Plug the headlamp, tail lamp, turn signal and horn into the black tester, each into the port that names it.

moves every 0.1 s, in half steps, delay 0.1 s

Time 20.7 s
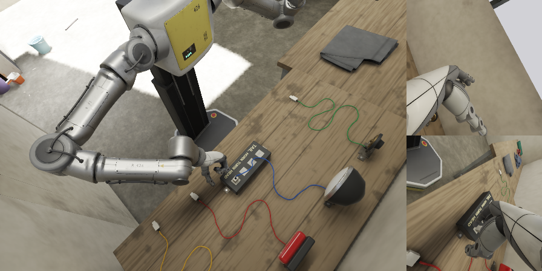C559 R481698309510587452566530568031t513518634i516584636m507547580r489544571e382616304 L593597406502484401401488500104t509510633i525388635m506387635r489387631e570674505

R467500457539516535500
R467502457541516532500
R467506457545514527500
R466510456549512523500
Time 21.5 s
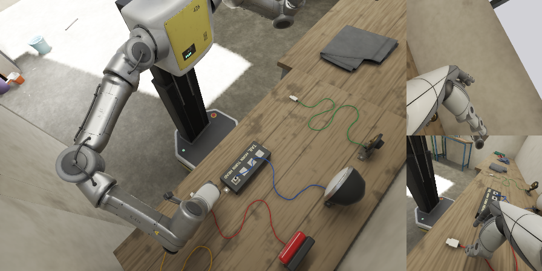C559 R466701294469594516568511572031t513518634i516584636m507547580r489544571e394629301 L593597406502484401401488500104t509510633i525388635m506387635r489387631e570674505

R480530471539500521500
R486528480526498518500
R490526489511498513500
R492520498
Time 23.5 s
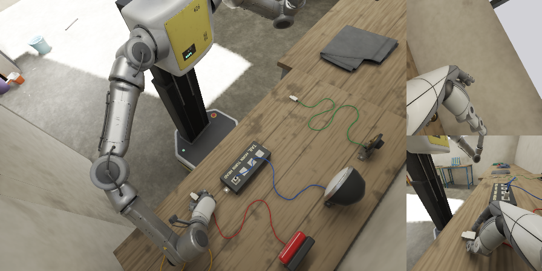C559 R457717296455579542568500573015t515527634i517569635m507547580r489544571e404645302 L593597406502484401401488500104t509510633i525388635m506387635r489387631e570674505

Rt500504500i500496500
Ri500495500
Rt501504500i501495500
Ri500497500
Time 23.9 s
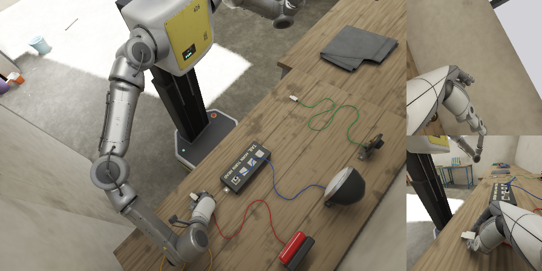C559 R457717296455579542568500573009t515530634i517565636m507547580r489544571e405645302 L593597406502484401401488500104t509510633i525388635m506387635r489387631e570674505

Rt501514496i502486495m500500499r500500499
R500496504t503529489i505472486m500500496r500500497
R501484505499500502500t505540482i508462478
R505470508493500503500t505539482m500500497r500500497
R518452516481500500500t505540481i507463478m500500497r500500497
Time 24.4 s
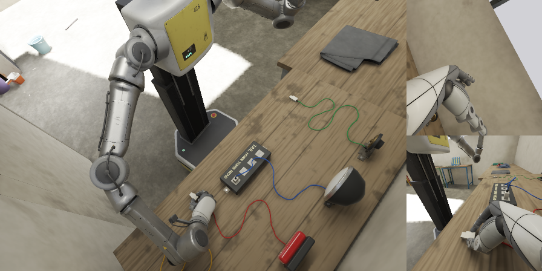C559 R458716297455579542568500573006t516533634i518562635m507547577r489544568e404644302 L593597406502484401401488500104t509510633i525388635m506387635r489387631e570674505

R532440529469500498500t505539481m500500497r500500497
R546436540459498487500t505539481m500500497r500501497
R557440548456496476500t505539481m500500497r500501497
R567446555458496465500t505539482m500500497r500501497
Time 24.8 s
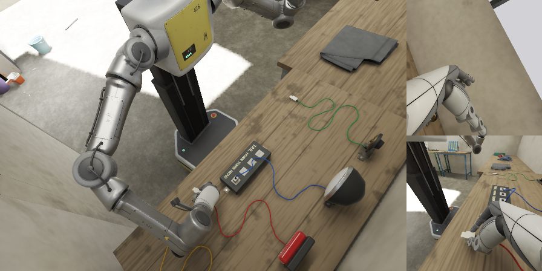C559 R464706301457587524568513572005t516533634i518562635m507547573r489544565e398633300 L593597406502484401401488500104t509510633i525388635m506387635r489387631e570674505

R570454558462494458500t505539482m500500497r500501497
R572462559465494458500t505539481m500500497
R573468560466494456500t505539481m500501498r500501499
R576474560467494454500t505539481m500501498r500501499
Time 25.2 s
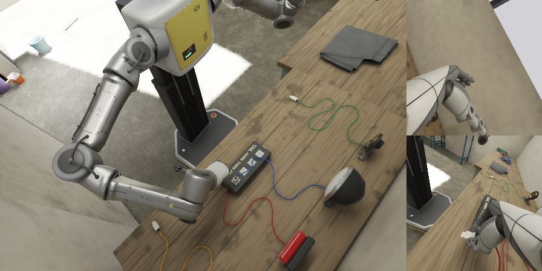C559 R479697311481598496569517571005t516533634i518562635m507548569r489546561e392624301 L593597406502484401401488500104t509510633i525388635m506387635r489387631e570674505

R576480560467494454500t505539481
R574486559468494453500t505539481
R574490559472494450500t505539481
R573496558473494449500t505539481
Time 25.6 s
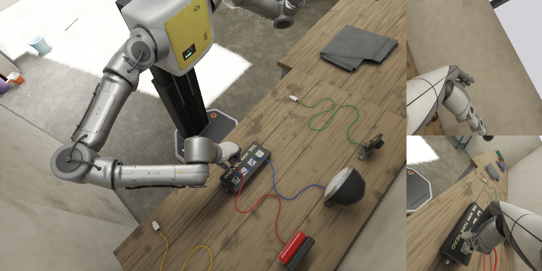C559 R496693322512595472570512570006t516533634i518562635m507549568r489547560e393624300 L593597406502484401401488500104t509510633i525388635m506387635r489387631e570674505

R571502557474496447500t505539481
R569508556475496448500t505539481e515604518
R564514553478498452500t505539481e507642539
R552522541479500462500t505539481e505650554
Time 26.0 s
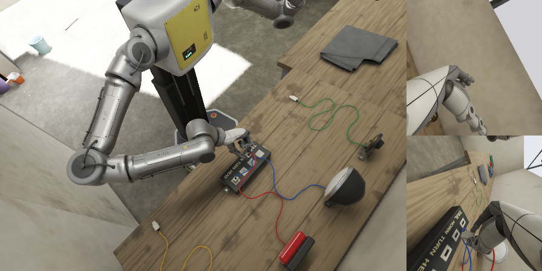C559 R512693332545578457570499572006t516533634i518562635m507549567r489547560e396637301 L593597406502484401401488500104t509510633i525388635m506387635r489387631e570674505

R540526531483502471500t505539481e503634560
R525526520489502484500t505539481e503594549
R514524511t505539481e504558533
R507516504t505539481e502532520
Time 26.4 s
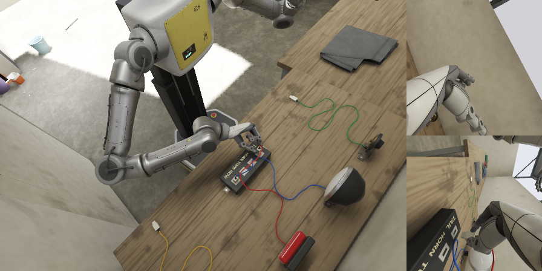C559 R522697339560562449569493572006t516533634i518562635m507549567r489547560e397663312 L593597406502484401401488500104t509510633i525388635m506387635r489387631e570674505

Rt505539481e499520513
R497500501t505539481
Rt505539481e498514511
Rt505539482
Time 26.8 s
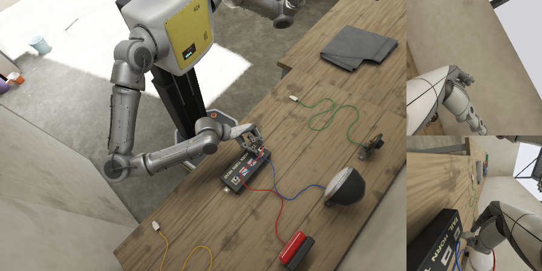C559 R523699339560561448569493572006t516533634i518562635m507549567r489547560e396668315 L593597406502484401401488500104t509510633i525388635m506387635r489387631e569674505

Rt505539482
Rt505539481
Rt505539481
Rt505539481
Rt505539482
Rt505539482
Rt505539481
Rt505539481
Rt505539481
Rt505539482
Rt506539482
R497502501499502497500t506539481
R496508502499504495500t506539481e490524520
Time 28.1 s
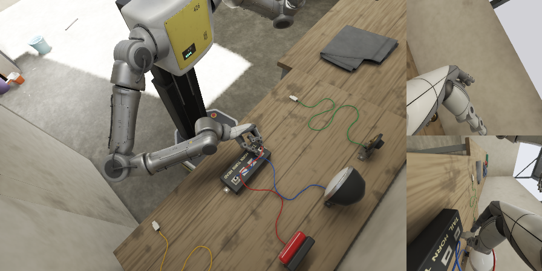C559 R523699339560561448569493572006t516533634i518562635m507549567r489547560e396669316 L593597406502484401401488500104t509510633i525388635m506387635r489387631e569674505

R495512504t506539482i508463479e489530526
R498512503499502497500t506539482e494526522
R499512502t506539482e497518517
R500512500t505539481e499510509
